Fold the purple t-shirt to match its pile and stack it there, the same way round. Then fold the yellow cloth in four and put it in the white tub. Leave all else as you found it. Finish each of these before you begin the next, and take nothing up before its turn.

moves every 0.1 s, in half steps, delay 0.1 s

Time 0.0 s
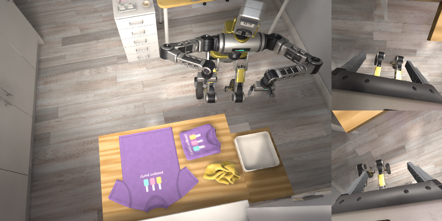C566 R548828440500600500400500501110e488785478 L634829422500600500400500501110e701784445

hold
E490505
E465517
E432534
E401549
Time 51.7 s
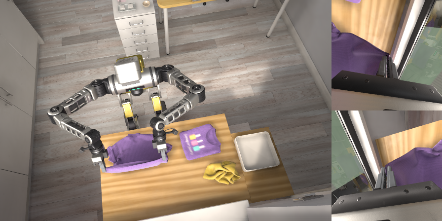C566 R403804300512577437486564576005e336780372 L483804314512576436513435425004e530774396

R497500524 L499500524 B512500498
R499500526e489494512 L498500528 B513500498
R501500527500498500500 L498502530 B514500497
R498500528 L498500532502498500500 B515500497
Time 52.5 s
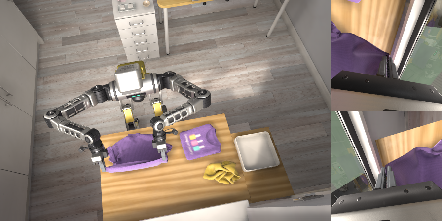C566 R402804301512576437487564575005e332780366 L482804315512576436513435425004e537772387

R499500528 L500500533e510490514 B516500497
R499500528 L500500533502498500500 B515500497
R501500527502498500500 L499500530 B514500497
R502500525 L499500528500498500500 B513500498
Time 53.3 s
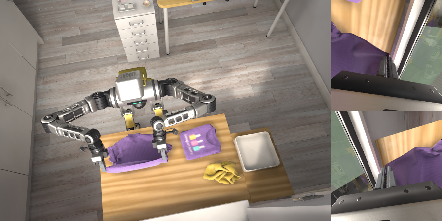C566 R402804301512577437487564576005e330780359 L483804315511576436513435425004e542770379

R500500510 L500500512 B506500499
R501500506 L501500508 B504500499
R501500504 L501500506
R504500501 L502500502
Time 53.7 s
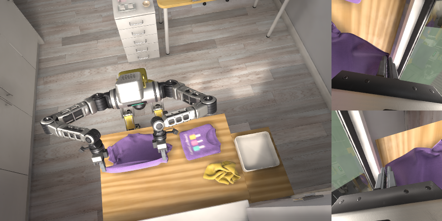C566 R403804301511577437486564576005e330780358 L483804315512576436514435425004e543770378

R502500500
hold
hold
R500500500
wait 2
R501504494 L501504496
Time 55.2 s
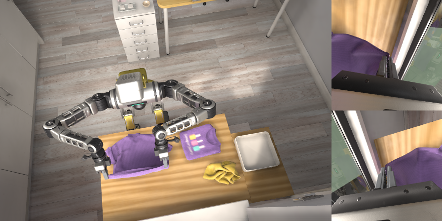C566 R405815289511580440485561578005e335782352 L485815303511579440514439422004e541776372

R507538459504500501500 L507538461504500501500
R507538461504500501500 L507540461504500501500
R507538461504500501500 L507540461506500501500
R507540461504500499500 L507540461506502501500
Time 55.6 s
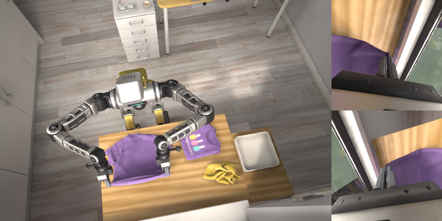C566 R407823280510582443485558580005e339785347 L487823294511582443515442420004e539781368

R507540461504500501500e521504481 L509540461
R507540461506500501500e524508480 L507540461504500501500
R506538463506500501500e526512478 L507540461506500501500
R506542463506500501500 L506542463508500501500
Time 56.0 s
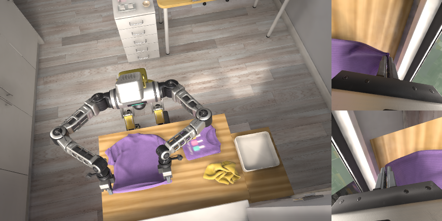C566 R408831272510584447485554583005e345787343 L488831287510584446515445418004e536786364

R506540463506500501500 L506542463506500503500
R506542463506500501500 L506542463506500501500
R506542463504500501500 L506542463506500501500
R506544465506500501500 L506544465506500501500
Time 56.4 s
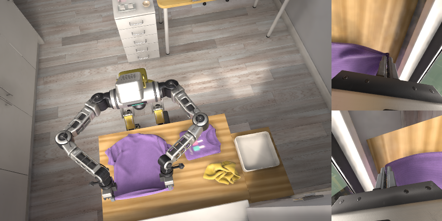C566 R410840264509586451484550585005e351791338 L490840278509586451515450415004e531791360

R506544466506500501500 L506544466506500501500
R506544466506500501500 L506544466506500501500
R505542468506500501500 L505542468506500501500
R505538472504500501500 L505538472
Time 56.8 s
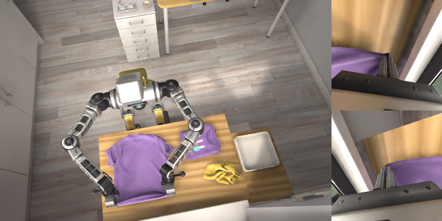C566 R411850256508589455484546587005e359796334 L491850271508589455516454413004e525797355

R504534478504500501500 L504534476504500501500
R503528482 L503530482
R503524484502500500500 L502524486502500500500
R502518488 L502518488502500500500
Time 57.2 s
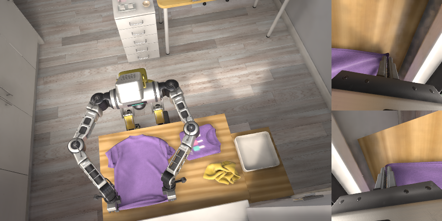C566 R412857251508590457484543589005e364800331 L492858266508590457516457411004e520802353

R502512490 L502514490
R499508496
R500504500502500500500
hold
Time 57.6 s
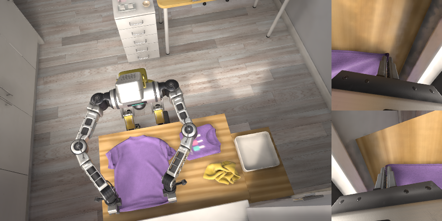C566 R412860250508591458484542589005e366801331 L492860264508590458516457411004e518803353

hold
hold
R500500500500500500523 L500500500502500500524
hold
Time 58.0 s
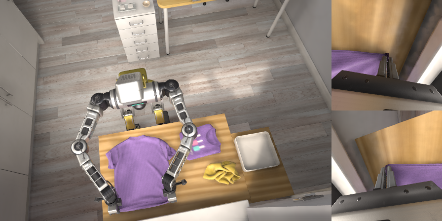C566 R412860250508591459484542589022e366801331 L492860264508591458516458411025e518803352

hold
R500500500
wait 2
R500496498498500500500 L500496498498500500500
R501490496 L501490496
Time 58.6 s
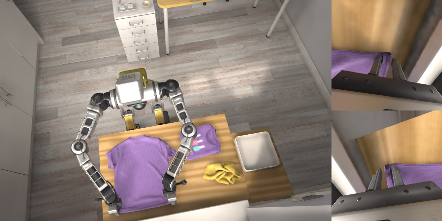C566 R412860250508591458484542589028e366801331 L492860264508591458516458411028e518803352

R501482494498500500500 L501482494498498500500
R501476494496500499503 L501478496496498499503
R501470496 L500470498496500499503
R500460500498502500506 L502460500496500499506
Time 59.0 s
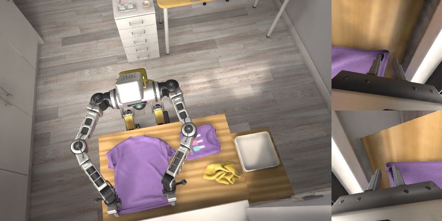C566 R412854249508590456484544588037e366799331 L493853263508589456516455412037e519801353

R499446508 L499446508500500500500
R495438517502500500507 L499438518504500501507
R492440525504500501500 L500438526
R489450531504500501500 L501450533504500501500
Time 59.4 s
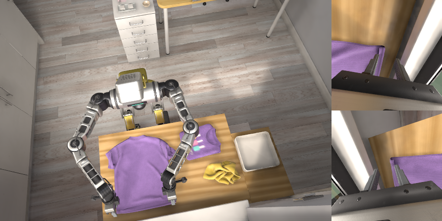C566 R411842252508590457485544589044e363793333 L492842267508590457516456412044e522794354

R488466534508500501500 L500466536508500501500
R488480536512500502500 L500480536512500502500
R487488540514500502500e482482511 L501490541514500502500
R484492544514500502500 L503492545514500502500
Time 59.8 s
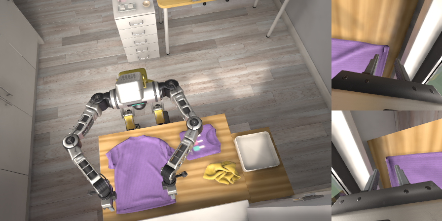C566 R408837260506593464484537592044e358789335 L492837275507593464517463409044e526790357

R481492550514500502500 L504492549514500502500
R479494553514500502500 L507494552514500502500
R478492557514500502500 L508494558514500502500e531486521
R477494563516500503500 L508492562514500502500
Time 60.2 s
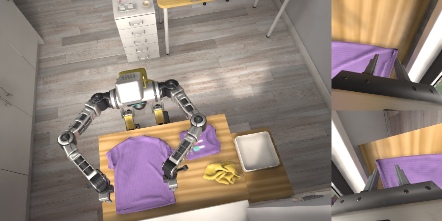C566 R403835274504597475483526595044e351787338 L494835289505596474517474405044e532788361

R474494569514500502500 L509494566516500503500
R474494573514500502500 L511496569516500503500
R471496576516500503500 L512496573514500502500
R470496580516500503500 L511496577514500502500
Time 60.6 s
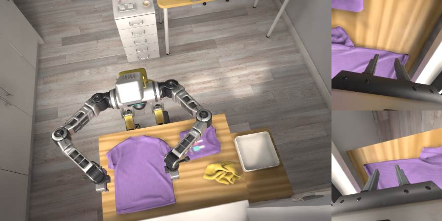C566 R397834290502599485483515597044e342787344 L496834304503599484518484403044e540787367

R468498584514500502500e455498537 L513498579514500502500
R468498584514500502500e457498539 L513498579514500502500
R471498578514500502500e461504536 L512498575514500502500
R472500572512500502500e466510533 L511500569512500502500
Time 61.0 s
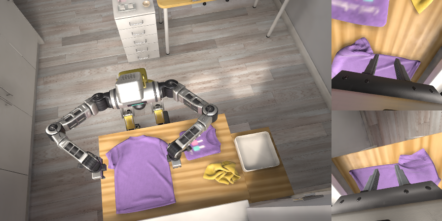C566 R390833307501600494483506598044e333787352 L498833321501600494518493402044e548787374

R475500563510500502500e470506531 L510500559510500502500
R479500551508500501500 L510500550508500501500
R483500540506500501500 L507500540506500501500
R489500531506500501500 L505500529506500501500
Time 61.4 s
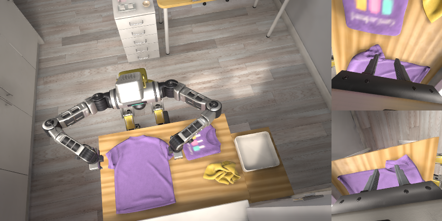C566 R386833317500600498482502598044e327789358 L500833331500600498518498402044e553787380

R495500515 L502500514
R499500504
hold
hold
R507506505 L500504502
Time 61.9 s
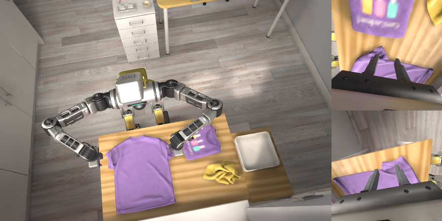C566 R385833319500600500482500598044e326789359 L500833333500600500518500402044e553787381

R514514511 L497510504500500500495
R522520514 L497514504
R529524519 L497518504500500500492
R534530524500500498500 L497522506
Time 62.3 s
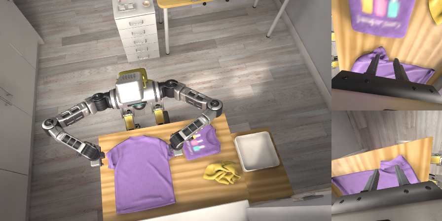C566 R389836322499600500483500598044e327789358 L500836333500600500518500402032e554789381

R538536527 L495526507500500500492
R540540529 L493530507
R540542529 L494532509500500500492e500502500
R534540526 L494530509e504506503
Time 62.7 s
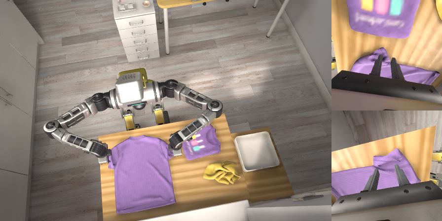C566 R397845328500600500483500598044e330791354 L499842335500600500518500402016e554790381

R527538521 L495528507500500500494e500510498
R518538513 L495528507
R509536508 L495528507500500500497
R501536504 L495526507
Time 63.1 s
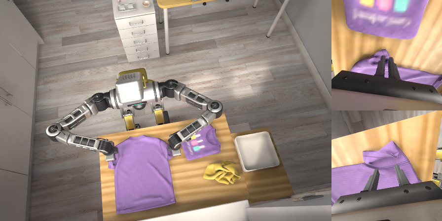C566 R402854332500600500483500598044e333793351 L497849337500600500518500402004e554793381

R500534502 L497526508500500500495
R500528502e498504500 L497524506
R500522502 L497520506
R496512499 L497514504
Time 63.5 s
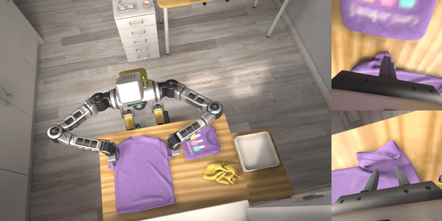C566 R402860332500600500483500598044e333795350 L497854338500600500518500402000e555795380

R492504497 L500510502
R485500493 L498508502
R477500490 L498506502
R471502489 L500506502
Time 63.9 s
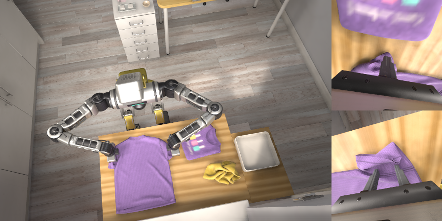C566 R400861331500600500483500598044e331795352 L496856338500600500518500402000e555796380

R469502489 L500506500
R470500487 L500506500
R472500487
R474500487 L500504500
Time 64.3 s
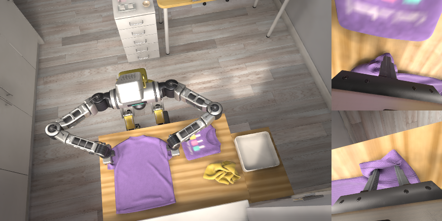C566 R393861328500600500483500598044e327797357 L496857338500600500518500402000e555796380

R476500488 L500504500
R478500488 L500504500
R478500488 L500504500
R478500486 L500504500
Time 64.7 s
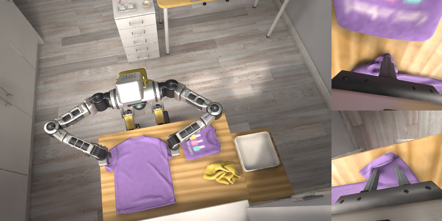C566 R388861326500600500483500598044e324798360 L496858338500600500518500402000e555797380

R480500486
R484500489 L500502500
R487500492
R489500492 L500502500
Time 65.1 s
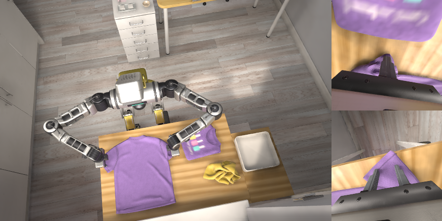C566 R384861323500600500482500598044e323798361 L496858338500600500518500402000e555797380

R489500492
R491500494
R495500495
hold
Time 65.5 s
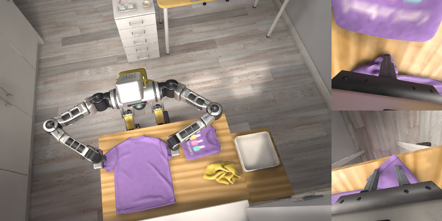C566 R382861322500600500483500598044e323799362 L496859338500600500518500402000e555797380

hold
hold
L500502500
R500502500
R500506500 L500502500
